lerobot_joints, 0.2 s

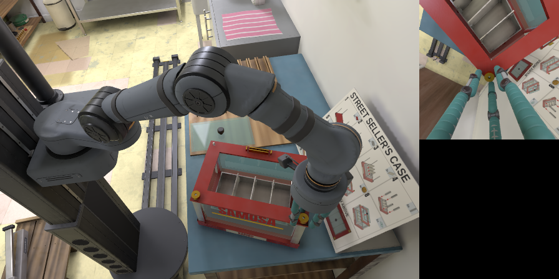R joints 19 5 54 70 -18 66 -26, 632 -242 199, 0 1 -100, 27 96 0, 37. Torso joints 879. Base. Camera 441 -501 875, -3 63 -77, 99 -8 -10
{"j1.pos": 19.5, "j2.pos": 4.6, "j3.pos": 54.3, "j4.pos": 69.9, "j5.pos": -17.8, "j6.pos": 65.9, "j7.pos": -26.4, "grip.pos": 29, "t1.pos": 879.4, "forward.pos": 0.0, "left.pos": 0.0, "turn_left.pos": 0.0}

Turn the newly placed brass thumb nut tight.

{"j1.pos": 23.2, "j2.pos": -0.2, "j3.pos": 54.1, "j4.pos": 70.3, "j5.pos": -17.6, "j6.pos": 65.5, "j7.pos": -54.2, "grip.pos": 29, "t1.pos": 879.4, "forward.pos": 0.0, "left.pos": 0.0, "turn_left.pos": 0.0}
